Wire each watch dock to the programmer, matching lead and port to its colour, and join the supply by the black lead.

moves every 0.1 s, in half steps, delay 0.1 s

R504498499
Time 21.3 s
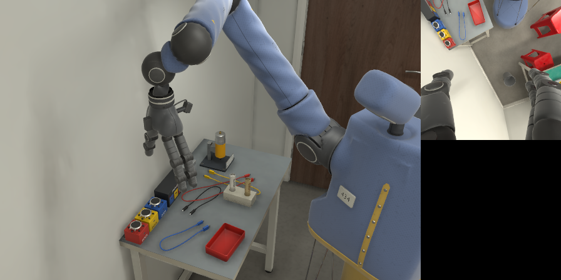C533 R471661471501600499561499421152t500408677i515590678m485590678e509581575

B497504500
B490515500
B481528500
B476537500
R517490495 B476537500
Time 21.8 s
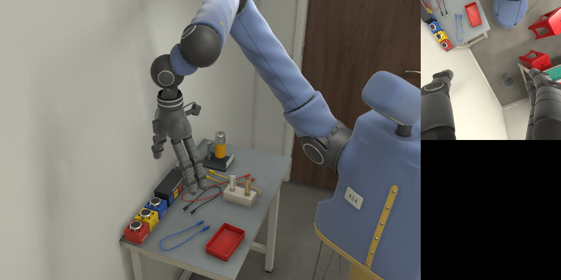C533 R480662468501600499561499421152t500408677i515590678m485590678e517581573

B480530500
B488517500
hold
hold
hold
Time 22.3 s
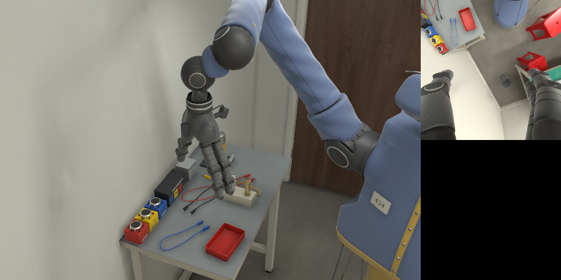C533 R492662464501600500561499421152t500408677i515590678m485590678e530581568

hold
hold
hold
hold
hold
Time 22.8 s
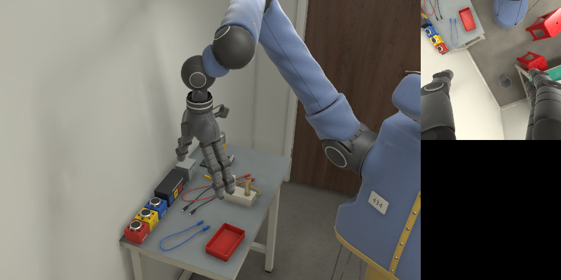C533 R493661464500600499561499421152t500408677i515590678m485590678e531581568

hold
R506498504
R513502529502506499500e518494523
R516510558503514497500e543484543
R519514583502520495500e559478558
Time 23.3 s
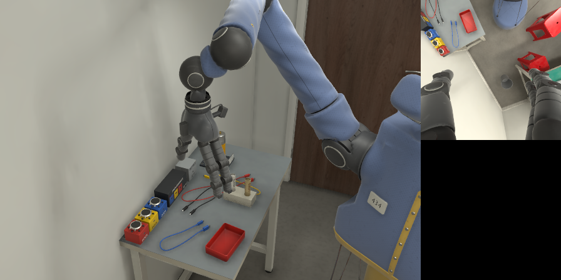C533 R493663468502600500558499419152t500408677i515590678m485590678e532580570

R522518595504522494500e552488568
R521520599504522494500e544496569
R519522598504522494500e541502568
R521520599503524492500e536510570
R523520598503524492500e546506564
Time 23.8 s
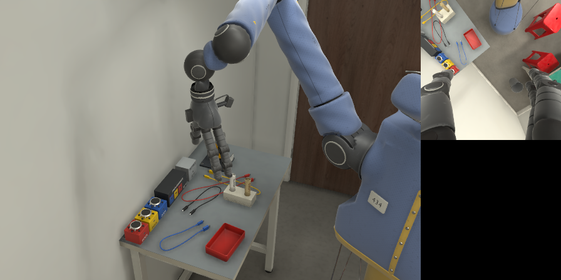C533 R498669495508600502540499408152t500408677i515590678m485590678e546578589

R521520599504522494500e544508562
R523518598506522493500e535516562
R521520599505522492500e549508554
R520520602503524492500e553510554
R523518598503524492500e558504548
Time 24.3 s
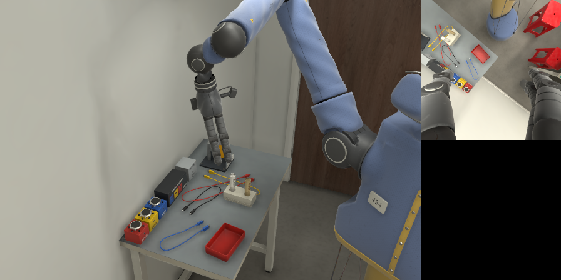C533 R503675522515599502519499402152t500408677i515590678m485590678e558581608

R521520599503522492500e561502541
R521518599504522494500e553510542
R521518599504522494500e547516544
R520520602503522492500e562498527
R520520602502522493500e563494518
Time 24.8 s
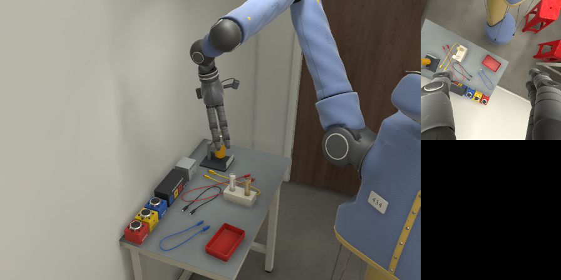C533 R508681549522597498498499400152t500408677i515590678m485590678e574585623

R522518601502524493500e553506526
R522520601502524493500
R520520600502522493500e547498510
R520520602502522493500e552482490
R523516596502522495500
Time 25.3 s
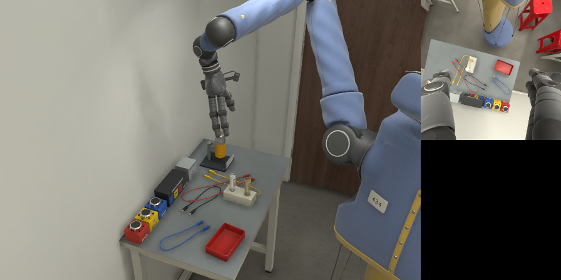C533 R513688577529595491476498403152t500408677i515590678m485590678e589587631

R520516589502518495500
R515514576502516495500
R511510556503512497500
R506504528502506499500
hold
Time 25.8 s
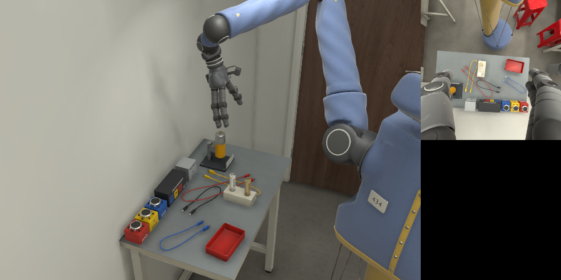C533 R517692596531594486461499408152t500408677i515590678m485590678e599587633

hold
hold
hold
R502496499
R503494497e488504502
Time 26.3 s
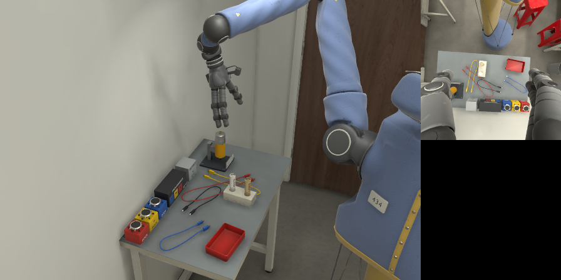C533 R517692597531594486461500408152t500408677i515590678m485590678e599587633

hold
hold
hold
R502498499500500500500
hold
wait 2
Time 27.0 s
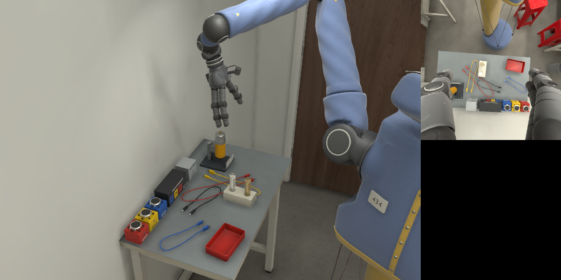C533 R517692597531594486461500408152t500408677i515590678m485590678e599588633

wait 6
R503498497e490500506
Re487498511
R504500499e488494518
Re486492520
Re483490524
Re482490524
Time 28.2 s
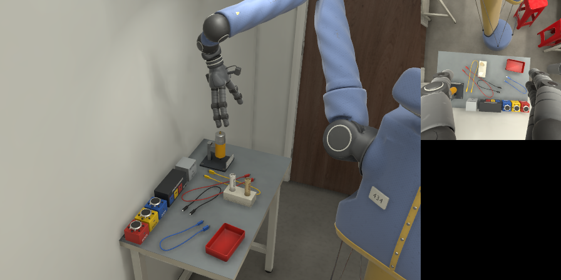C533 R517692596532594487461500408152t500408677i515590678m485590678e597586636

R502498499e482488524
Re482488524
Re482488524
Re483488522
R501498497e483488517
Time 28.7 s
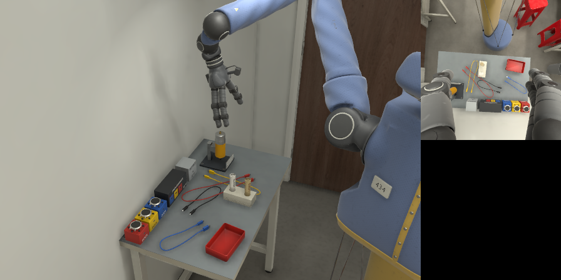C533 R517692597532594487461500408152t500408677i515590678m485590678e594582643

R501496497e485490512
Re488492509
Re490494508
hold
hold
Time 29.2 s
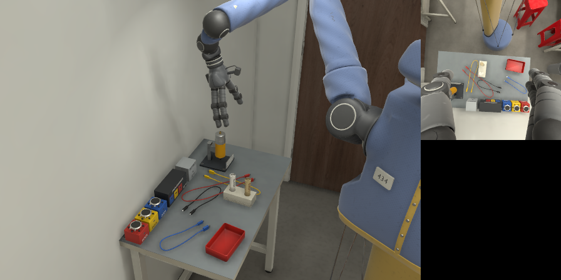C533 R517692596532594487461500408152t500408677i515590678m485590678e592579646

hold
hold
hold
R504500500500502500500t500501500i500499500m500499500
R508526510501516502500t500509500i500491500m500491500
R514554520500532506500t500512500i500488500m500488500e534556549
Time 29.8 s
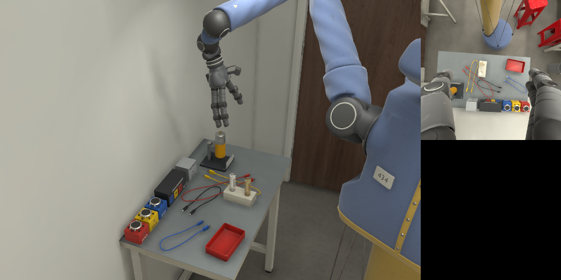C533 R517692597531594486461500408152t500408677i515590678m485590678e592579646

R521576531499542509500t500511500i500489500m500489500e556560551
R524582534502546510500t500508499i500490499m500490499e565562550
R524588534504552511500t500506500i500489500m500489500e568572553
R523590532504552511500t500506500i500489500m500489500e568574548
R523592532504552511500t500506500i500488500m500488500e567568538
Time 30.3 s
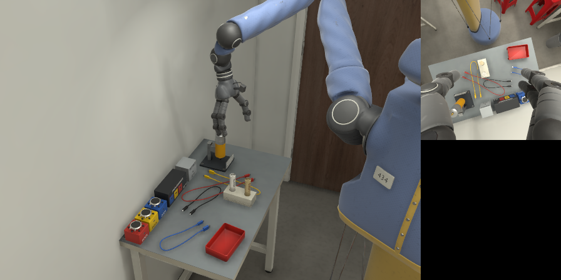C533 R521713604518596478429497430125t500424677i515572678m485572678e607595660

R521592531506552510500t500507500i500489500m500489500e559562531
R521592531508552510500t500508500i500489500m500489500e549558526
R521592531510552509500t500508500i500488500m500488500e544556524
R521594532509552507500t500509500i500488500m500488500
R521592531509552507500t500509499i500488494m500488494
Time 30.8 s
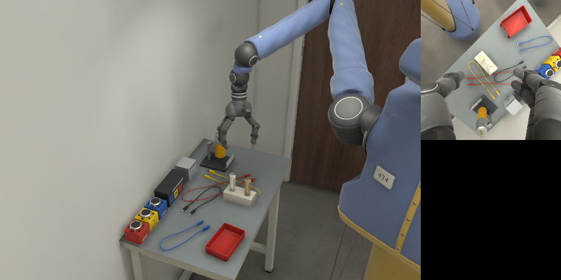C533 R526739613499598479404493472097t500435677i515555678m485555678e623612668

R521592531511552506500t500509499i500488488m500488488e509532512
R521592531512552504500t500509500i500487483m500487483e492524512
R520594529512552504500t500510499i500489488m500489488
R518592529512550504500t500512491i500490493m500490493
R521594531511552502500t500512487i500491498m500490498
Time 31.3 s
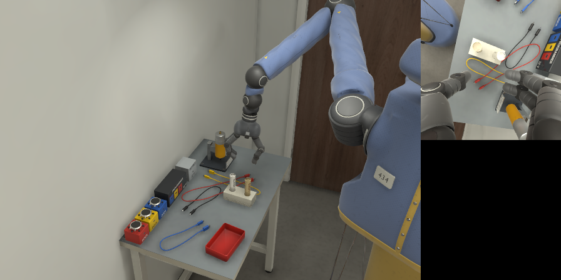C533 R531765622486599491403489520062t500449676i515533662m485533662e625622672

R518592529511550500500t500512484i500494499m500494499e459552520
R517588528513548499500t500511490i500495500m500495500e448554520
R516582526513546499500t500508495i500495500m500495500e440550517
R512566521510538498500t500506499e442540512
R510550515506528498500t500505500i500497500e454532507
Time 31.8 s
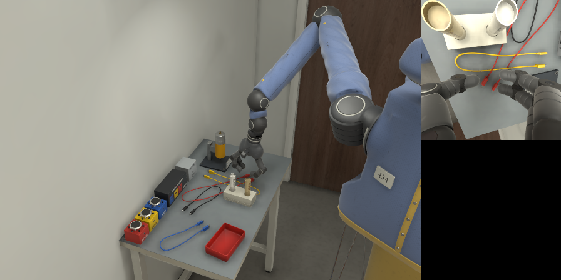C533 R536791631485599507422484561033t500468659i515524660m485523660e615635677

R505526509504516499500t500506500e472520505
R503506501t500506500
Rt500505500
Rt500502499i500497499m500497499
R502500499t500502500i500499500m500499500
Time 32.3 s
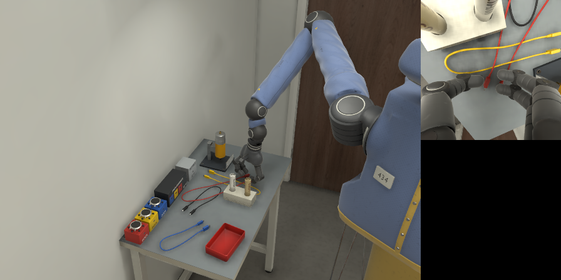C533 R537798634487598512431483571022t500476659i515521660m485521660e609639678

R510512509502500499500t500501500m500501500
R521524520i500501500m500501500
R519532516
R509534507i500501500
R502522499500502500500
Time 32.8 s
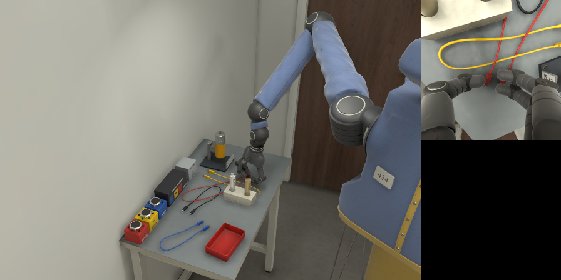C533 R540803637488598513431482570019t500478658i515520660m485520660e610641678

R499508498
hold
hold
Rt500503500i500497500m500497500
Rt500505500i500495500m500496500
Rm500496500
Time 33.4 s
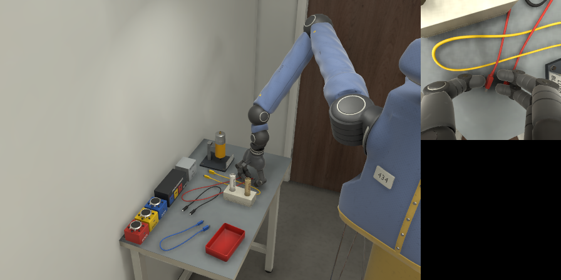C533 R541806637488598513432482571019t500479658i515520660m485520660e609643679

Rt500504500i500495500m500496500
Rt500503500i500495500m500496500
Rt500503500i500495500m500496500
Rt500504500i500495500m500496500
Rt500504500i500500501m500496500
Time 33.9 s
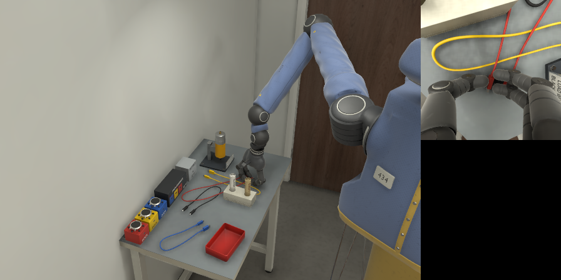C533 R541806637488598513432482571006t500485659i515513660m485514660e609643679

Rt500500499i500499500m500499500
Rt500503498i500497499m500497499
Rt500504497i500495498m500496498
Ri500496498
hold
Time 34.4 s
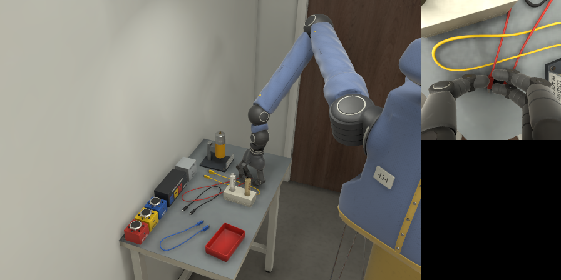C533 R541806637488598513432482571004t500485659i515511660m485512660e609643679

R501498497
hold
R502498499
R520492507500496500500e525498499
R541488518500492500500e554488496
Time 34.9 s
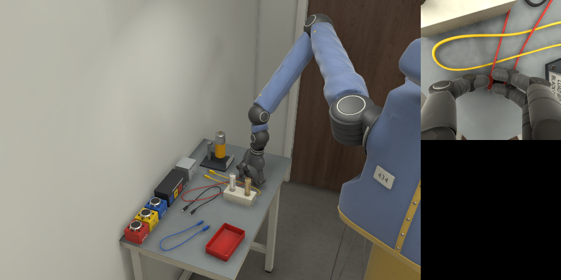C533 R541806638488598513431483571003t500486659i515511660m485512660e609643679

R558488527500490500500e572482493
R563494529500490500500e551470489
R556502528500492500500e516458487
R540508521500492500500e487460490
R519506510e485480495
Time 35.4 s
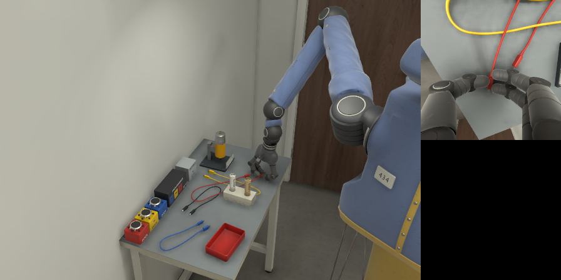C533 R555805645487598512426483565003t500486659i515511660m485512660e622634676

R507500502
hold
hold
Rt500504498i500497499m500497499
Rt500499503i500504504m500503504
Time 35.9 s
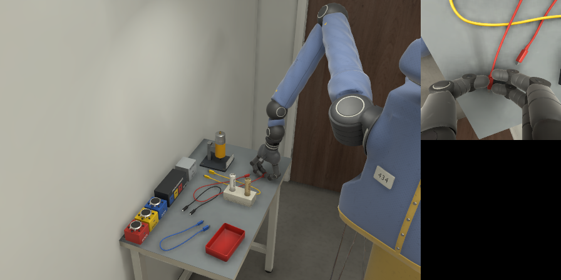C533 R557806646487598511425483564003t500486659i515511660m485512660e621631676

Rt500483512i500519512m500519512
Rt500470515i500530514m500526513
Rt500471512m500523509
Rt500468510i500519506m500518506
Rt500468508
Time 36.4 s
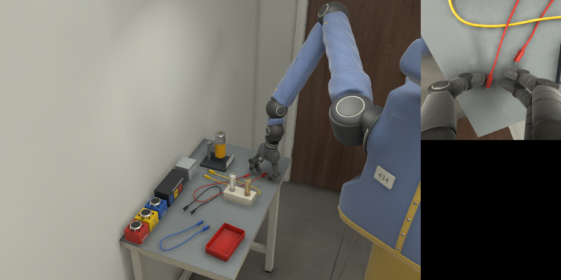C533 R557805647487598511425483564040t500476667i515538674m485537674e621630675

Rt500466506
Rt500463505
Rt500461505
Rt500461506
R504508494t500460506e486508503
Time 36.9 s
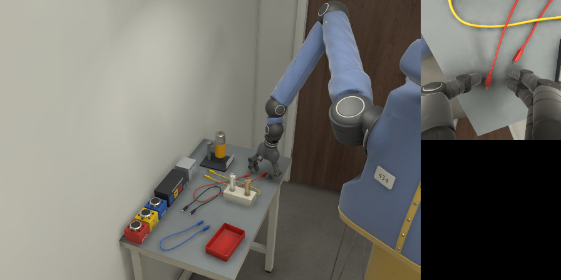C533 R557804647488599511425484564055t500468667i515546677m485545677e621629675

R504500494t500460507e476492499
R504488494503504501500t500461505e466474494
R502480495500506500500t500467503e473470491
R492476497500508500500t500481501e484480493
R482474498500508500500t500515502
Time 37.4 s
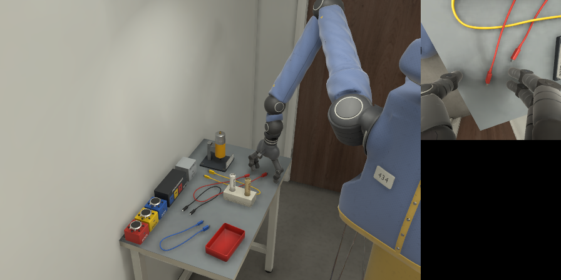C533 R557800647490599510427486567097t500426674i515546677m485545677e615622673

R476474499499508498500t500526501
R475476501497508497500t500524500
R475478501497508497500t500513499
R478480500497508497500
R482484498497508497500
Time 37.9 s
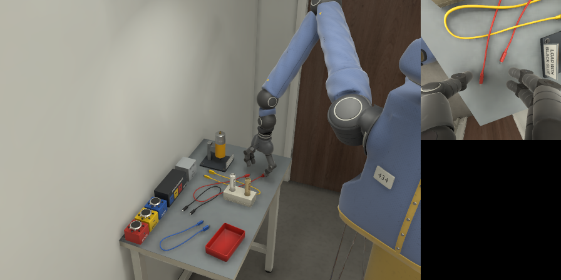C533 R551794647493599508432489572071t500452675i515546677m485545677e612618671

R487486499499508496500
R491490499499506498500
hold
hold
R504508522501502502500
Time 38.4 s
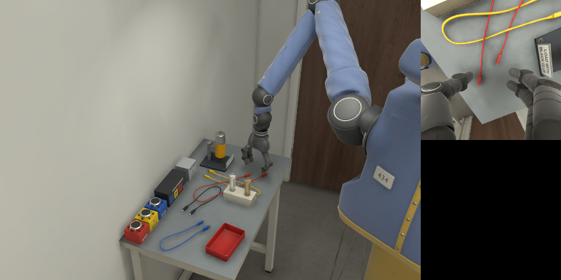C533 R549792647495600507435492576070t500452675i515546677m485545677e609616671

R506516543501506502500
R504522543500506500500
R502522532500504500500
R502520516
R501514504501502502500
